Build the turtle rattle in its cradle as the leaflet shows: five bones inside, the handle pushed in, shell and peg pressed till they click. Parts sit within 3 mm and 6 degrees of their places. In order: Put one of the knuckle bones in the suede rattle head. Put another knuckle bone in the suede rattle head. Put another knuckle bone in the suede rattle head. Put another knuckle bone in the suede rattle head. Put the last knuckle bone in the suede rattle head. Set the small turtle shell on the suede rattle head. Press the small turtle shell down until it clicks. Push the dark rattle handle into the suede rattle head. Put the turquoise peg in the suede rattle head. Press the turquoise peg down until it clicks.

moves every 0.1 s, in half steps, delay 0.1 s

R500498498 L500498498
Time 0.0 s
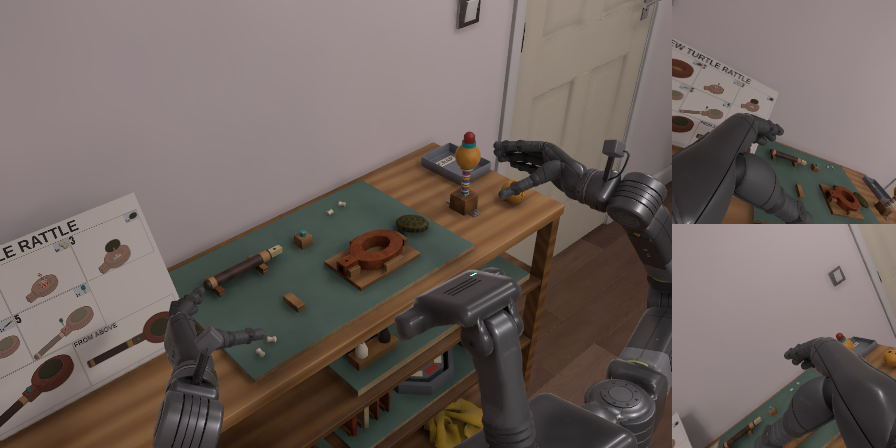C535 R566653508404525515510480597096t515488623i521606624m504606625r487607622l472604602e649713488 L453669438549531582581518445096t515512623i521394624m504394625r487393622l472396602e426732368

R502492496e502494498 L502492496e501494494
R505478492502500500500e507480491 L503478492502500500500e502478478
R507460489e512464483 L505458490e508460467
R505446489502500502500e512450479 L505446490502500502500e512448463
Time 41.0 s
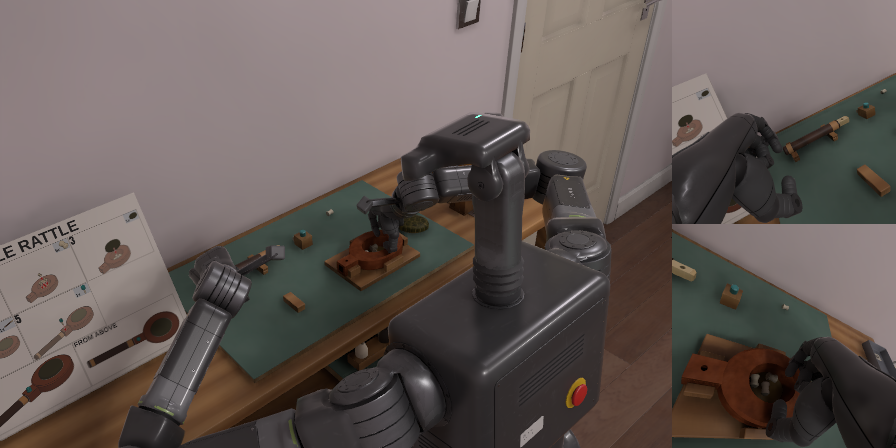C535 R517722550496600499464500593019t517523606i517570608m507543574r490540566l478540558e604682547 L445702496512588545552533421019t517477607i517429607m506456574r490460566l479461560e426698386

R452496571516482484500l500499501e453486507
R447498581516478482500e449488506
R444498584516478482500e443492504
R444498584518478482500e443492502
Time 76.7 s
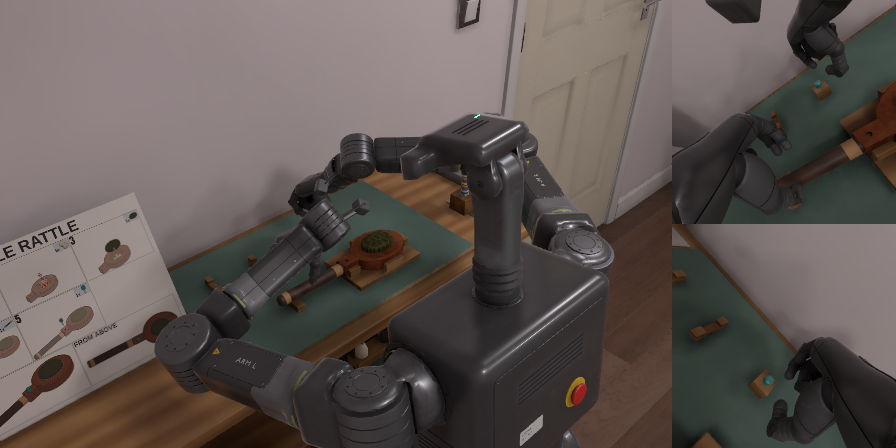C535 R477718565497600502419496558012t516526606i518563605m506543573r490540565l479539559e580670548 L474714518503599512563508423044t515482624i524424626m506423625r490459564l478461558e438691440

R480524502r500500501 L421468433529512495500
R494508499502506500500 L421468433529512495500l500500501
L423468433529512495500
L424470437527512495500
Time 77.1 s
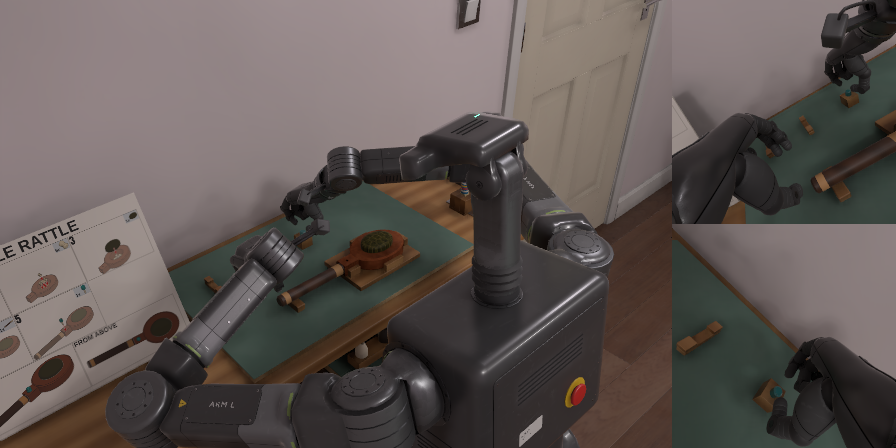C535 R474722566496600504424495565015t517526606i518568608m506543575r490540566l479539559e574672547 L458707506507595532557522421044t515482624i524424626m507424625r490459566l478461559e427692413

L435476447523510496500
L450480458518508498500
L474488477
R502498500 L491494493504502498500
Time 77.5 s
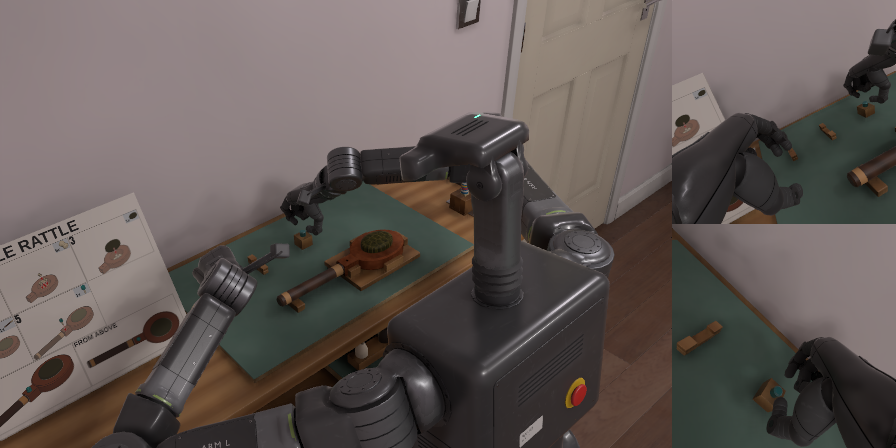C535 R473722566496600504424495565015t517526606i518568608m506543575r490540566l479539559e574672547 L446702497512589545552533421044t515482624i524424626m507424625r490459566l478461560e425692387

hold
L502498500
hold
hold
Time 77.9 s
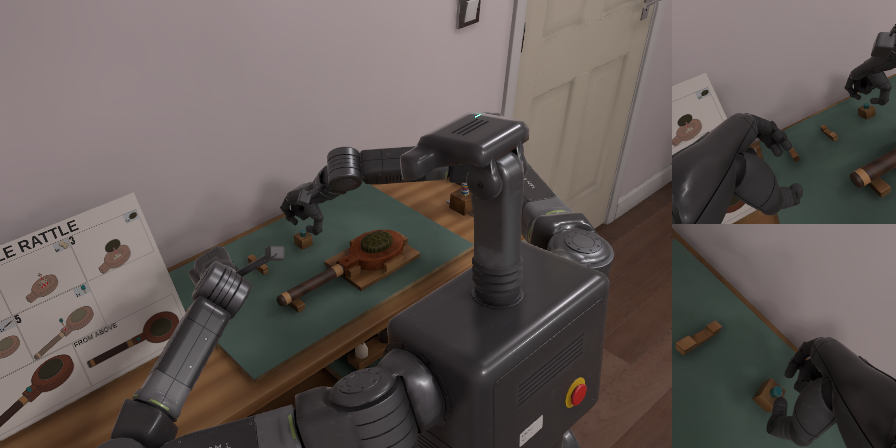C535 R473722566496600504424495565015t517526606i518568608m506543575r490540566l479539559e574673547 L445702496513588545552533421044t515482624i524424626m507424625r490459566l478461560e425692384

hold
R502496500 L504496500
hold
hold
L502498498
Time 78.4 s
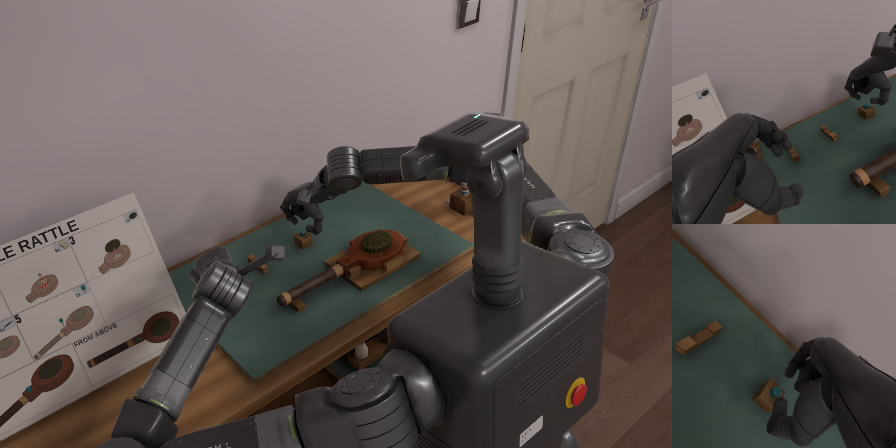C535 R473722566496600504424495565015t517526606i518568608m506543575r490540566l479539559e574672547 L446702496513588545552533421044t515482624i524424626m507424625r490459566l478461560e425692384

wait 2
R504510498t500505500i500495500
R506520501
R506524501i500495500
R502518500i500495500
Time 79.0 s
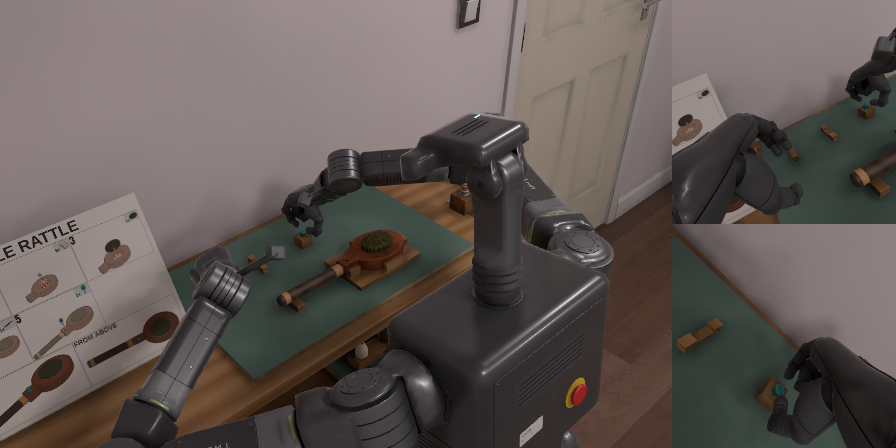C535 R474724566496600504424495565010t517529606i518565608m506543575r490540566l479539559e574674547 L446702496513588545552533421044t515482624i524424626m507424625r490459566l478461560e425692384

R500510498t500501500i500495500
R502504498t500501500i500495500
Rt500503500i501495500
Rt500503500i500499500
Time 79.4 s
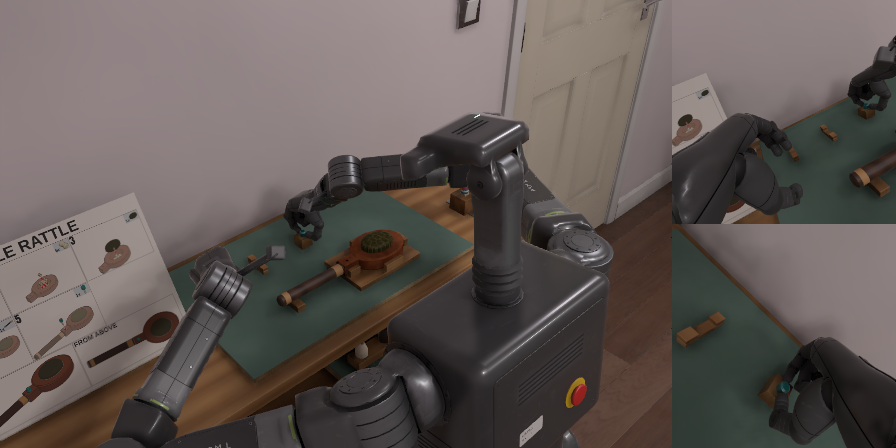C535 R474727566496600504424495565006t517531606i518561608m506543574r490540566l479539559e574675547 L446702496513588545552533421044t515482624i524424626m507424625r490459566l478461560e425692384

Rt500504500
Rt500499500i500498499
Rt501509495i502488493m500500498r500500498l500500499
R502496500t503519487i505478485m500500497r500500497l500500497
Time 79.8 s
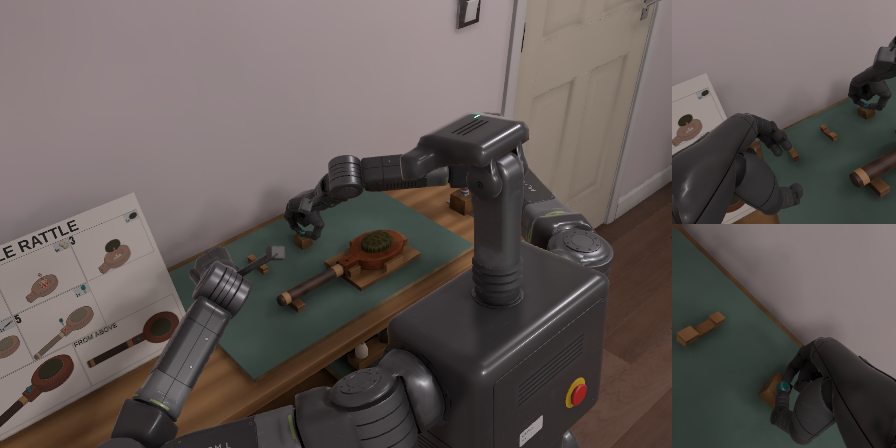C535 R474727566496600504424495565003t517534607i518560609m506543574r490540566l479539559e574675547 L446702496513588545552533421044t515482624i524424626m507424625r490459566l478461560e425692384

R502488500t504527481i506474479m500500497
R502474498500498502500t504526482m500500497r500500497
R502466496t504527482i506473479m500500497r500500497l501501497
R507464493500500500500m500500497
